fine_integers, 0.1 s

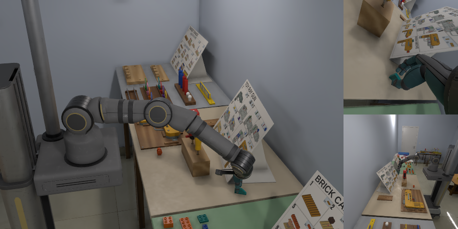R 596 -95 30, 0 0 -100, 45 90 0, 22, tips 13 22 105, 20 56 106, 5 57 105. Base. Camera 146 -1109 901, 17 87 -46, 98 -20 -1
59634,-9464,2952,7183,30570,49,2204,1253,2185,10480,1959,5611,10558,534,5688,10542,0,0,0

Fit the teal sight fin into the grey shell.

59616,-9488,2416,7260,30530,73,2168,1260,2182,10481,1987,5549,10521,530,5702,10577,1,-3,0
